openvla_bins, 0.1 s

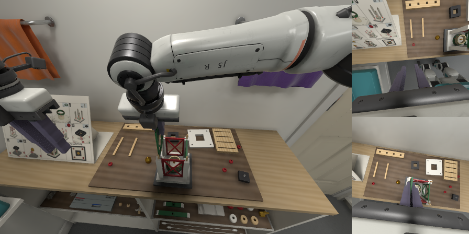R -52 45 407, 3 47 88, 100 4 -6, 3. L -322 82 335, 0 77 64, 100 1 -1, 31. Base. Head 4 40. Camera 1375, 0 -77 -64

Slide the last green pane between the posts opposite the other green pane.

128 135 134 128 128 128 0 128 128 128 128 128 128 61 128 128 128 128 128
